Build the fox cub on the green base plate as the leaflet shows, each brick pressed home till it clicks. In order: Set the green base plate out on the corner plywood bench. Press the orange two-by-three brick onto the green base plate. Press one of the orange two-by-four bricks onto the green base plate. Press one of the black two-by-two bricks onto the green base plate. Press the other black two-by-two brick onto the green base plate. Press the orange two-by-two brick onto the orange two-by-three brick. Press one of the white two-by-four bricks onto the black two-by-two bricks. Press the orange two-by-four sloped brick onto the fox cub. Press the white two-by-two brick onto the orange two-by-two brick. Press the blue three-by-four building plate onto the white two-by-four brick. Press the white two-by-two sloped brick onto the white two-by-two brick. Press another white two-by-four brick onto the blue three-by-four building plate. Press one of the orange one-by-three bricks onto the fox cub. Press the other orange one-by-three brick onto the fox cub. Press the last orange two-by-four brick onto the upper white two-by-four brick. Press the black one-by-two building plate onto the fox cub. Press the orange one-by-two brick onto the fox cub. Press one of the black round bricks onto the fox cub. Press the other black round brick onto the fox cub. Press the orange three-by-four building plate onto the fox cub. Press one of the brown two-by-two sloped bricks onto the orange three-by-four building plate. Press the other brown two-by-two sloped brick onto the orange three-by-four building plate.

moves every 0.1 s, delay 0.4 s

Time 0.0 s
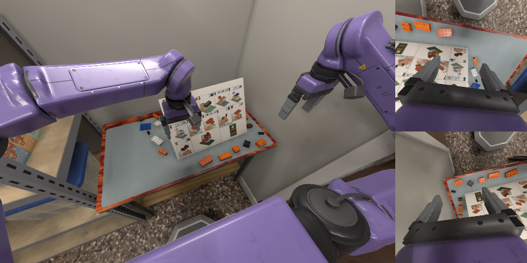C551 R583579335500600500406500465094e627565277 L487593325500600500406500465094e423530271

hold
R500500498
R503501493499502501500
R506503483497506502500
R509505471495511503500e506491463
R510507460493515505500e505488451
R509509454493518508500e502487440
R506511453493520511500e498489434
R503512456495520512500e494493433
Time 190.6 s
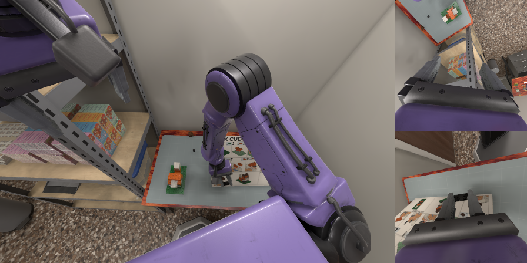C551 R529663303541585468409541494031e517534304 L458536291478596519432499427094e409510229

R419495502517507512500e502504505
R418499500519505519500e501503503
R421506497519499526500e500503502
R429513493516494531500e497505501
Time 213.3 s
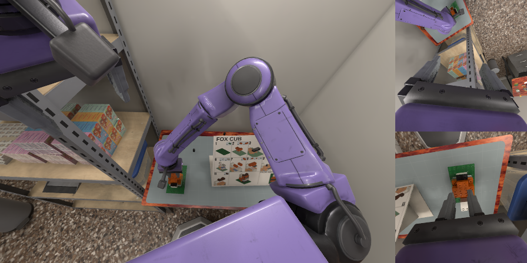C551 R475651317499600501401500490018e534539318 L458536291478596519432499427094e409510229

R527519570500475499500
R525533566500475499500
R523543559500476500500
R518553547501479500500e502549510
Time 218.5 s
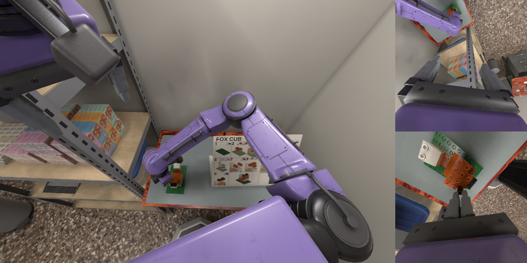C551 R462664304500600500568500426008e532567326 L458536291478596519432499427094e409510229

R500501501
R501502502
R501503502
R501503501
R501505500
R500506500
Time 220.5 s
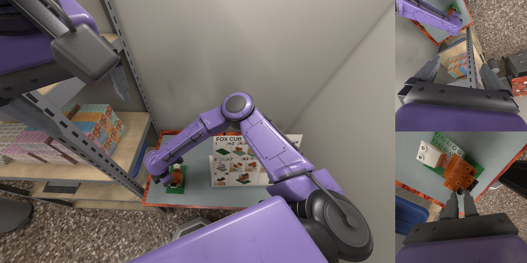C551 R463666305500600501568500426015e532568326 L458536291478596519432499427094e409510229

hold
hold
hold
R501484501e505492501
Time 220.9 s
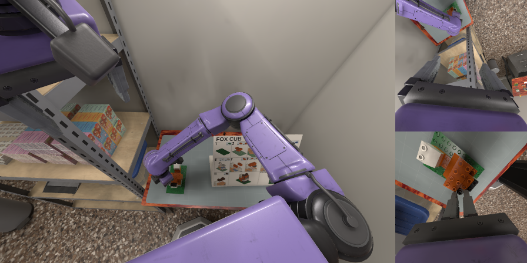C551 R463666305500600501568500426015e532568326 L458536291478596519432499427094e409510229

R502470506500504500500e511483502
R508466525500516500500e521478504
R515473547500531500500e527481505
R523486566499542500500e532487506
R527496574499548501503e533494506
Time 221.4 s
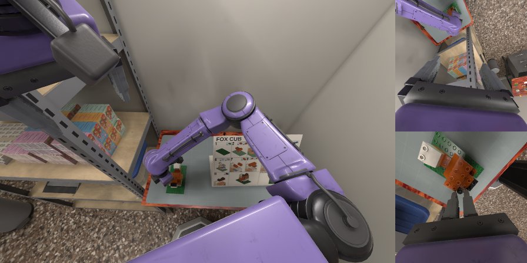C551 R463660306500600501566501425015e533566326 L458537291478596519432499427094e409510229

R530505576500549502500e532501506
R531511575501550502500
R533515572501550502500
R535519570501549503500
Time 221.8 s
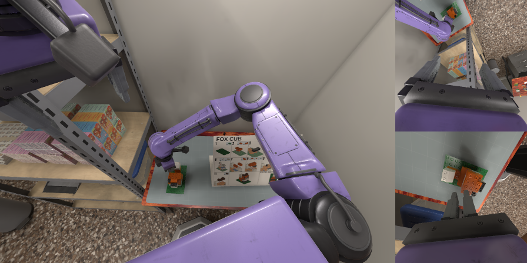C551 R470655327499600500525500403018e543560328 L458536291478596519432499427094e409510229

R538520567501548503500e519512503
R540521563501546503500e517515503
R543519559501544502500e517514502
R547518554501542501500e516512501
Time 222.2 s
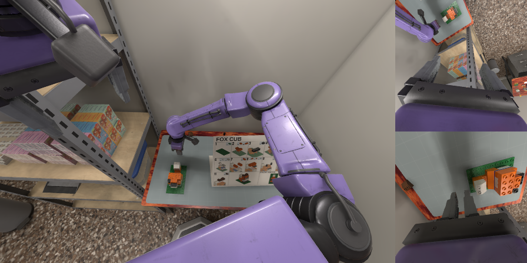C551 R481660351497600502468500405018e551562330 L458537291478596519432499427094e409510229

R553517549502540501500e518510501
R560516544502537501500e523509500
R567515538502533500500e528509499
R572514533501530500500
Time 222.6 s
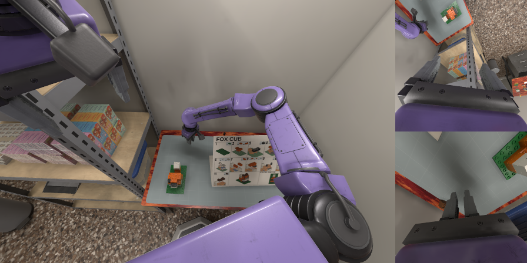C551 R493666369496600503429500429018e557567330 L458537291478596519432499427094e409510229

R574513528501526500500
R573513524501524500500
R569512521502522500500
R563512518501520500500e525509494
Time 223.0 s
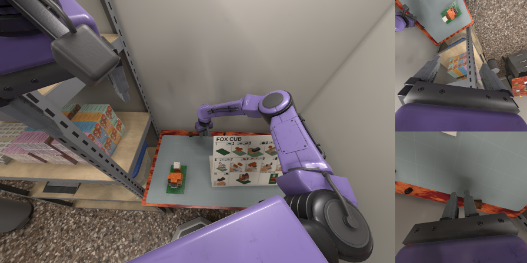C551 R517672384498600507406500467018e565570330 L458536291478596519432499427094e409510229

R551513515501517500500e518513495
R538514512501514500500
R522511507
R510506504
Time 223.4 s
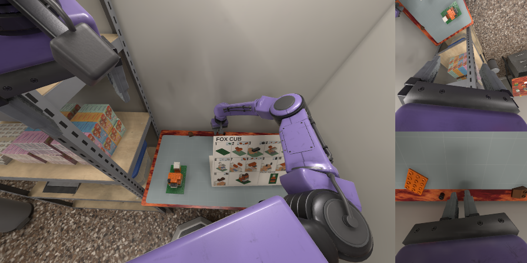C551 R540676391499600508400500492018e575572329 L458536291478596519432499427094e409510229

R503501501
hold
hold
hold
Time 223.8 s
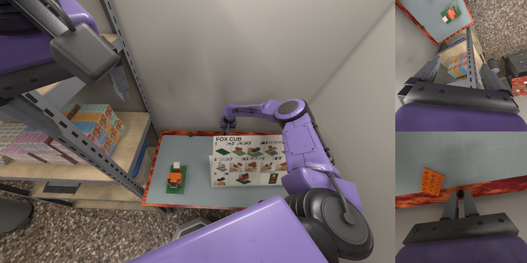C551 R548680394500600509400500502018e577575328 L458536291478596519432499427094e409510229

R500504501
R499508502
R499511502
R499511502
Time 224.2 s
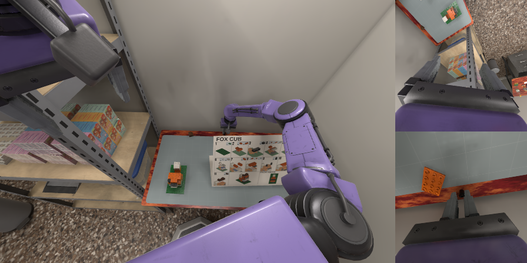C551 R548679394500600509400500502018e578575328 L458536291478596519432499427094e409510229

R499508500
hold
hold
hold
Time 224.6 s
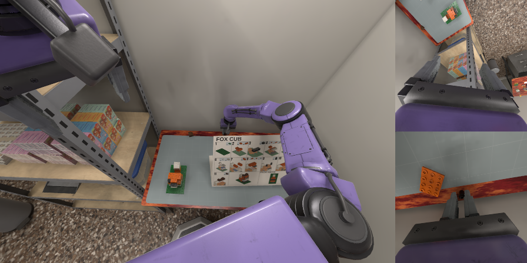C551 R548683394500600509400500502018e576578328 L458536291478596519432499427094e409510229

R500500500500500500482
hold
hold
hold
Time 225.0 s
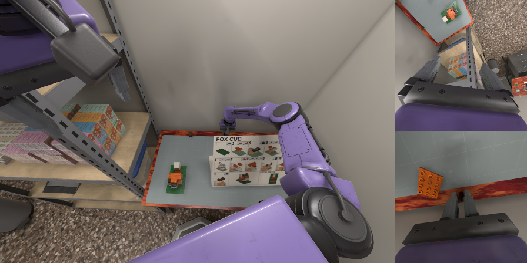C551 R548683394500600509400500502018e575578328 L458536291478596519432499427094e409510229

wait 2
R494491496500505500500
R486483492500509500500
R473479484500515500500
R462481476500516500500
R450483468499513500500e484475503
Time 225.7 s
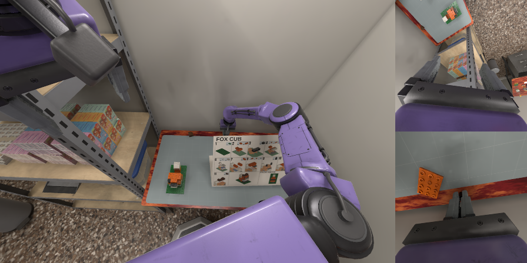C551 R548683394500600509400500502008e575578328 L458536291478596519432499427094e409510229

R442484463e479476503
R439484459499498500500e478477502
R439482457499491500500e477477501
R443480455500485500500e479476499
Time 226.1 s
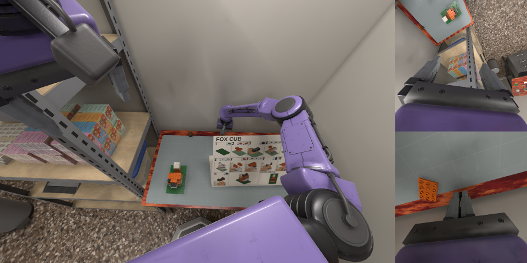C551 R536676388501600509402500519008e573569329 L458536291478596519432499427094e409510229

R447478454500481500500e482478498
R451475451500477500500
R454473448499475500500
R459472445499475500500
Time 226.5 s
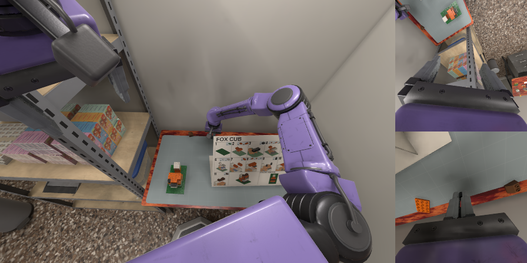C551 R516671373501600509401500513008e565561329 L458537291478596519432499427094e409510229

R464473443499476500500e489476493
R467476439499478500500e488478493
R469479436499479500500e486480493
R470484431499478500500e480482492
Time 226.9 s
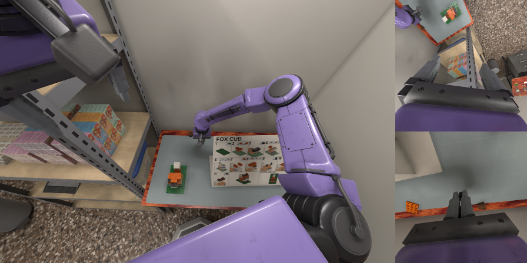C551 R500662356499600509401500486008e560552328 L458536291478596519432499427094e409510229

R472490429500477500500e475485492
R473498428500476500500e469491493
R474506430500477501500e464497494
R478512437500480501500e462502494
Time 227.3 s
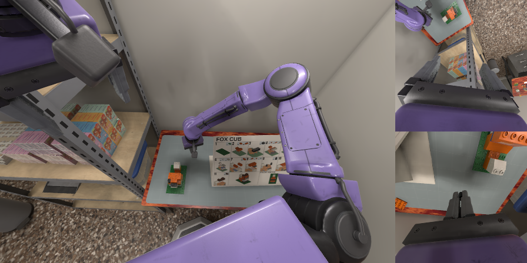C551 R490655335497600508408500461008e555545325 L458537291478596519432499427094e409510229

R483517448499486500500e464507495
R490522466499492500500e471512498
R495525483e480516501
R499520495
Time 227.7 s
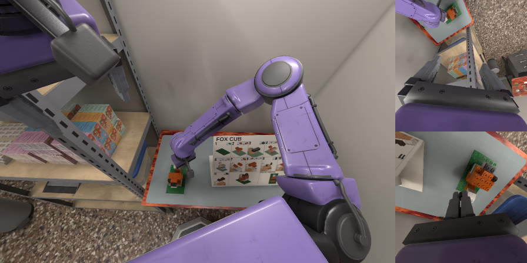C551 R481655312495600508421500438008e543543323 L458536291478596519432499427094e409510229

hold
hold
hold
hold
